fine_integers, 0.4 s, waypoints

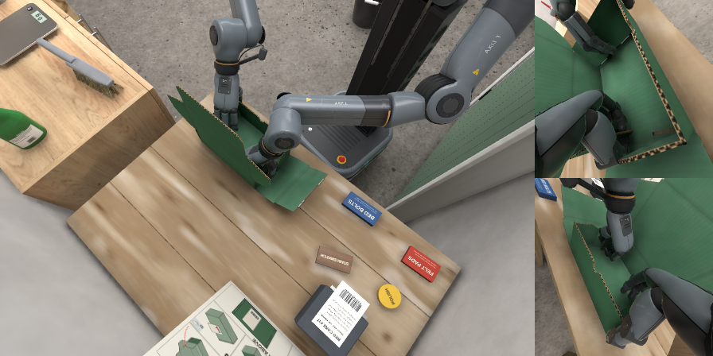R 572 -99 50, -5 -4 -100, 78 62 -6, 68, tips 17 3 124, 27 89 125, 6 87 124, -16 86 121. L 626 83 3, 13 38 -92, -49 83 27, 0, tips 13 -29 109, 24 -42 100, 6 -45 64, -14 -43 56. Base. Camera 782 320 754, -20 -27 -94, -76 64 -2
57171,-9929,4967,-13513,-27986,866,6822,1733,333,12353,2738,8873,12500,560,8738,12422,-1605,8553,12083,62570,8337,274,-7010,27880,4993,0,1298,-2860,10934,2367,-4192,10034,560,-4481,6364,-1359,-4306,5599,0,0,0

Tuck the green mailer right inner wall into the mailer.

56916,-11480,4518,-10552,-29267,676,6816,1646,358,12353,2703,8804,12497,560,8759,12425,-1619,8604,12081,62290,8634,-1438,-6878,28063,5112,68,1905,-5238,9836,2268,-3625,10006,560,-4375,6496,-1336,-4202,5687,1,-3,-4
